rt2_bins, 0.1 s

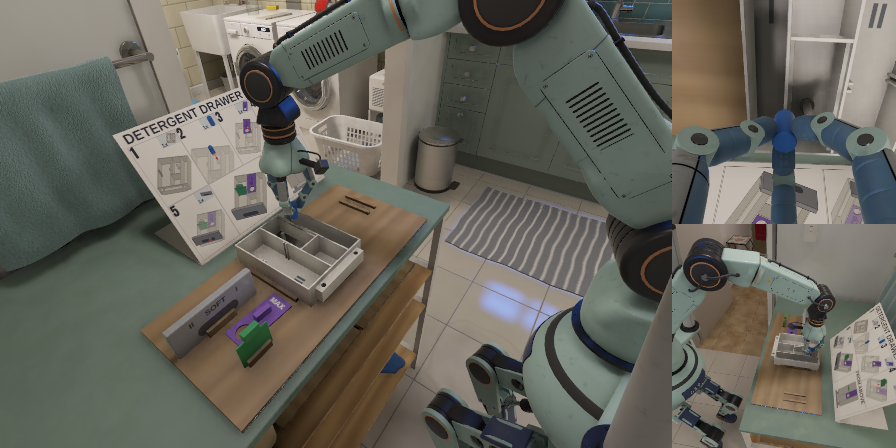R 496 237 908, 0 -1 -100, 28 96 -1, 12, tips 0 -14 146, 13 7 146, -11 6 146. Base. Camera -15 532 1327, 60 -48 -63, -65 -76 -5

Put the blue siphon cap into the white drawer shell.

0 129 132 121 128 128 126 254 128 128 128 128 128 128 128 128 128 128 128 128
